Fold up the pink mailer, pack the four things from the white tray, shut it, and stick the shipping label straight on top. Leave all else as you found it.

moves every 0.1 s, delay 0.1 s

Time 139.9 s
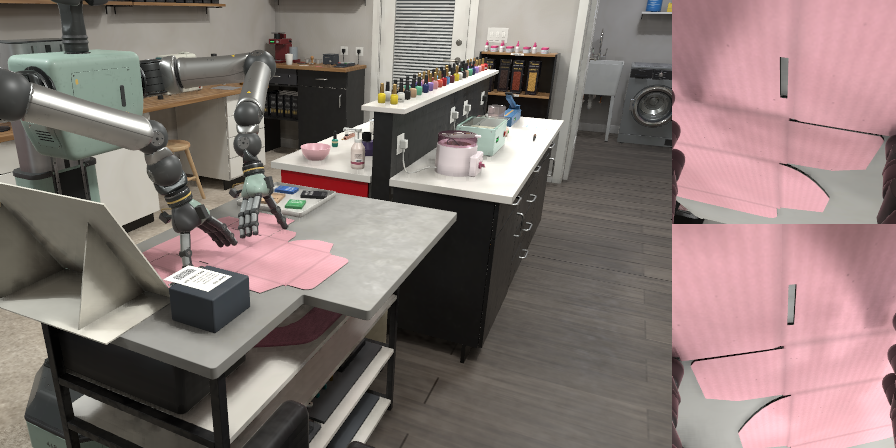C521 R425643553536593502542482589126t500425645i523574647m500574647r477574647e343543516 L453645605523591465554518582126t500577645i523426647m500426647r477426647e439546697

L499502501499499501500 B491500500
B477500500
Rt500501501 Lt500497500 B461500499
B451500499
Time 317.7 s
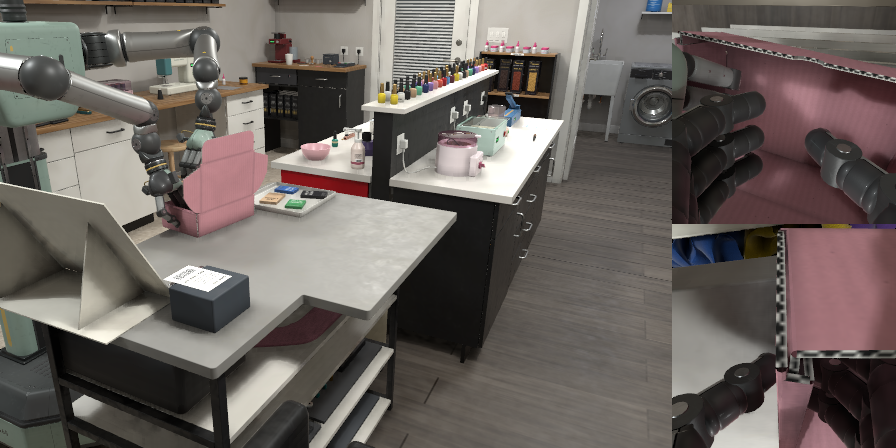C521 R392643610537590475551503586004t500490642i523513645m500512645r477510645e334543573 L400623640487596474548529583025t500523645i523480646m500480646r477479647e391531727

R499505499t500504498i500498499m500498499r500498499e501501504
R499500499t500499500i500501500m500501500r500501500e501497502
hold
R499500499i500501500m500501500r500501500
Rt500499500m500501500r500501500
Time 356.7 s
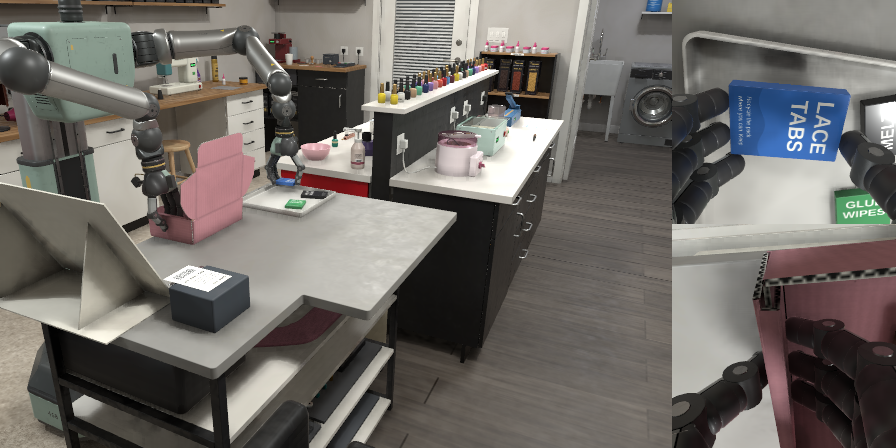C521 R388640597515599492545500589004t500487645i523509647m500508646r477509646e333536554 L457640702500600500592500462069t500545645i523458647m500458647r477469647e420530755

L498498500500498500500r500505500
L489492499500492500500r500505500e499495502
L481486497500486500500r500505500
L477484496500483500500r500505500
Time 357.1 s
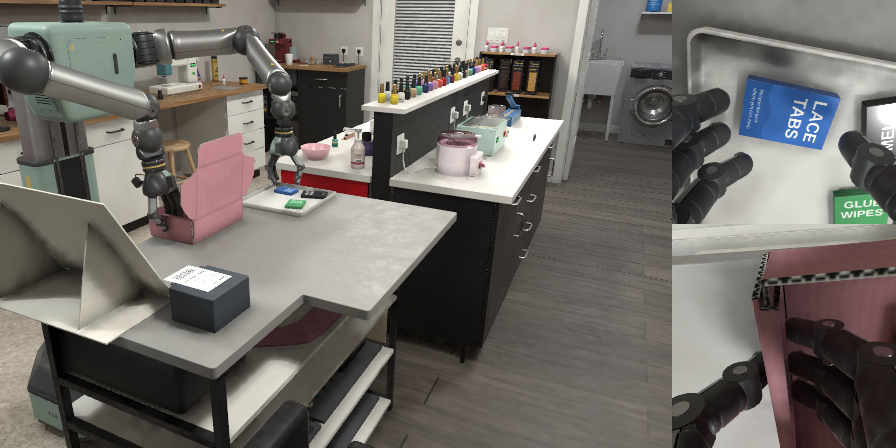C521 R388640597515599492545500589004t500487645i523509647m500508646r477509646e333536554 L453637701500600500596500473069t500545644i523458647m500458647r477475647e419528757

L477484496500482500500r500505500
L477484495500482500500r500505500
L477484495500481500500r500505500
L477485494500482500500r500505500
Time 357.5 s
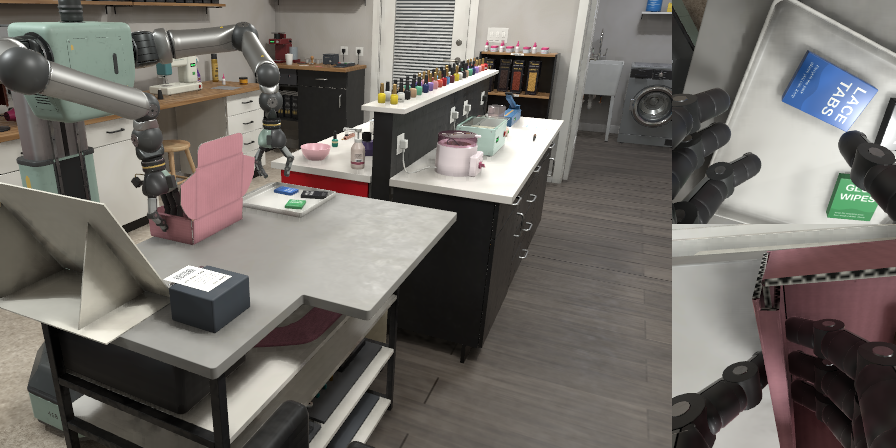C521 R388640597515599492545500589004t500487645i523509647m500508646r477509646e333536554 L445631700501600500600499497069t500545644i523458647m500458647r477480647e418527762

L476487490500482501500r500505500
L475491479500482501500r500505500
L474496468500482501500r500505500e509498472
L472498462500482500500r500505500e510499466
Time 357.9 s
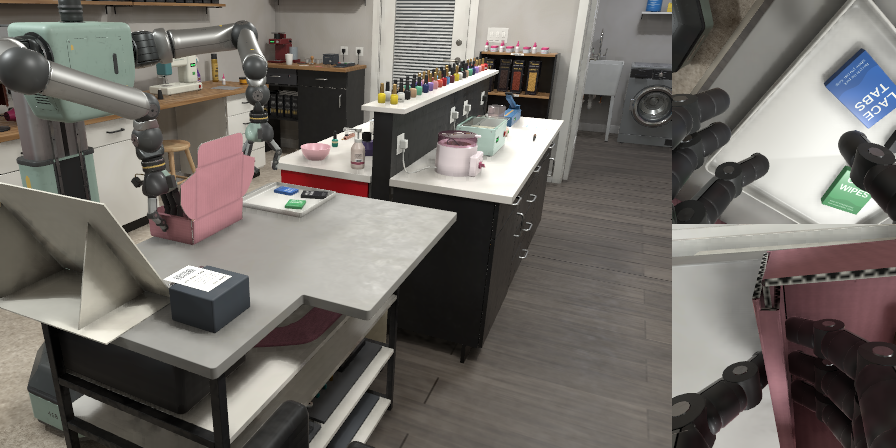C521 R388639597515599492545500589004t500487645i523509647m500508646r477509646e334536554 L433626691500600500596500527069t500545644i523458647m500458647r477486647e419526757

L473498462500482500500r500505500e509501466
L472498463500481501500r500505500e507499463
L473497464500482500500r500505500e505492460
L473497464500482500500r500506500e504494461
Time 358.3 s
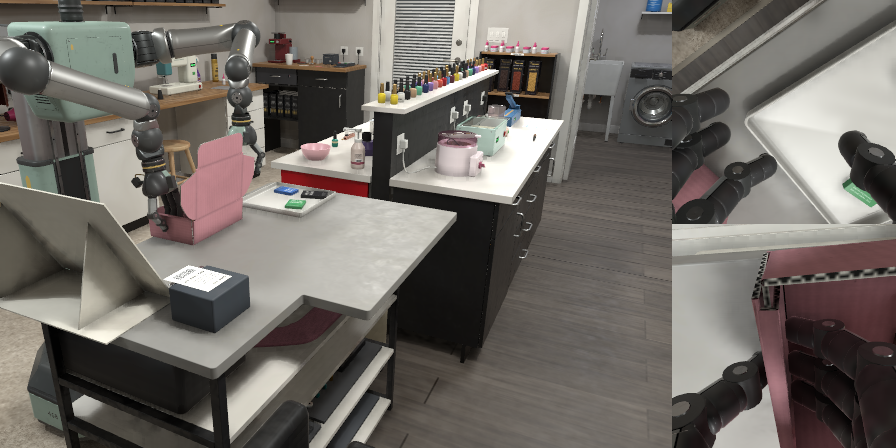C521 R388640597515599492545500589004t500487645i523509647m500508646r477509646e333537554 L422626675500600500585499552069t500545644i523458647m500458647r477491647e422524742

L473497463499482500500t500496500i500502499m500501499r500501499e502498460
L475499463499482500500t500490500i500505499m500504499r500503498
L477499461500482501500t500496501i500503500m500503500r500502500e498498457
L481499457500483501500t500495500i500505500m500505500e494494451
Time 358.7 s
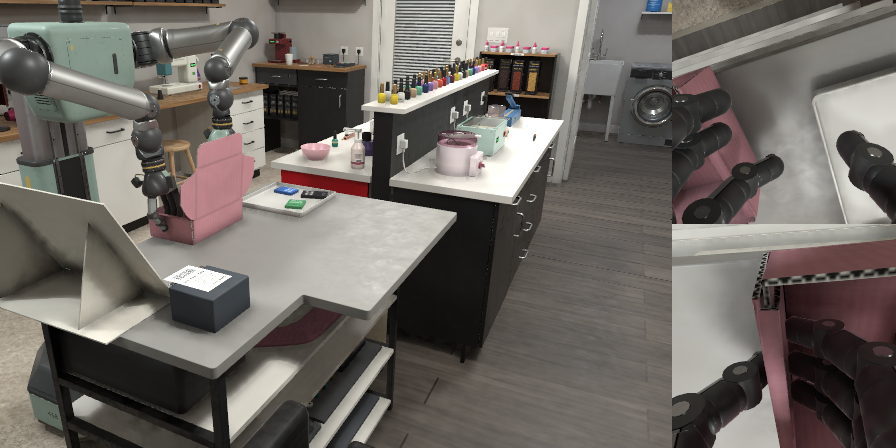C521 R388640596515599492545500589004t500487645i523509647m500508646r477509646e333536554 L411625658500600500568500574061t500539645i523462646m500461646r477495646e422523724

L484500452500484500500t500495500i500505500m500505500e492499450
L485501450499484500500i500505500m500505500e490506451
L486503451499485500500t500495500i500505500m500505500
L491511458500489500500t500495500i500505500m500505500
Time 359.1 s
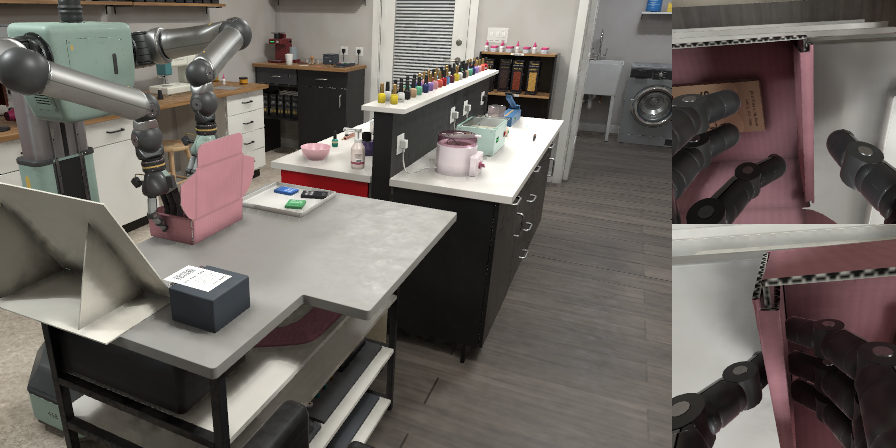C521 R388640596515599492545500589004t500487645i523509647m500508646r477509646e334536554 L405626637500600500549500587052t500535645i523467646m500466646r477496647e418524703

L494520465499494500500t500495500i500505500m500505500
L496531480499497499500t500495500i500505500m500505500
L498536494t500495500i500505500m500505500
L499531500t500495500i500505500m500505500
